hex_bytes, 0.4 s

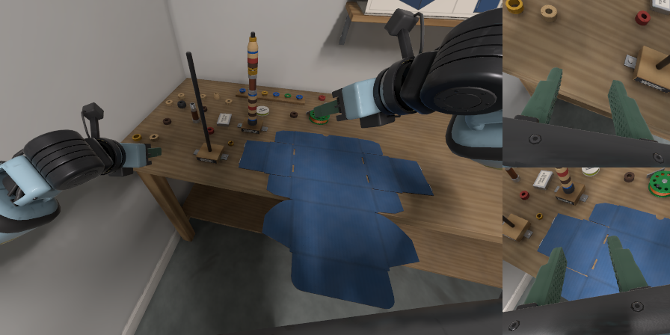R 160 213 345, -29 65 71, 92 -1 39, 44. L -273 350 363, 4 65 76, 100 0 -5, 50. Base. Head -6 49. Camera 1255, 0 75 66, 100 0 0

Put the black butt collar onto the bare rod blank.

80080080080080080098E87379C8C88158017EE8C7800800800800800
